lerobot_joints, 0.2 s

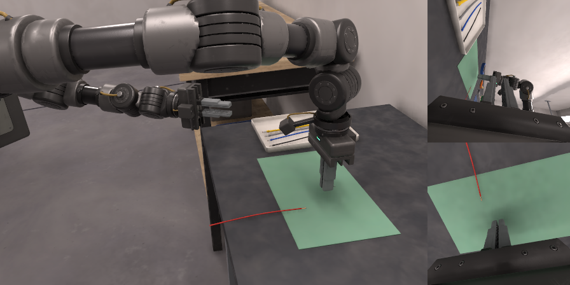R joints 102 66 -123 62 -73 15 -49, 465 -670 38, -1 1 -100, 69 72 1, 3. L joints 54 -18 -79 56 0 3 -41, 525 -377 124, 26 -97 0, 0 0 100, 13. Torso joints 673. Camera -179 -920 494, 68 57 -46, 61 -79 -8
{"right_j1.pos": 102.4, "right_j2.pos": 65.7, "right_j3.pos": -123.2, "right_j4.pos": 62.0, "right_j5.pos": -73.3, "right_j6.pos": 15.4, "right_j7.pos": -49.4, "right_grip.pos": 3, "left_j1.pos": 53.5, "left_j2.pos": -18.5, "left_j3.pos": -79.3, "left_j4.pos": 56.4, "left_j5.pos": -0.2, "left_j6.pos": 3.4, "left_j7.pos": -41.1, "left_grip.pos": 12, "t1.pos": 672.6}

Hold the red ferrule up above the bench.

{"right_j1.pos": 104.8, "right_j2.pos": 61.8, "right_j3.pos": -121.6, "right_j4.pos": 63.5, "right_j5.pos": -77.9, "right_j6.pos": 17.5, "right_j7.pos": -26.3, "right_grip.pos": 0, "left_j1.pos": 53.8, "left_j2.pos": -18.3, "left_j3.pos": -79.2, "left_j4.pos": 56.9, "left_j5.pos": -0.4, "left_j6.pos": 2.9, "left_j7.pos": -40.8, "left_grip.pos": 12, "t1.pos": 668.6}
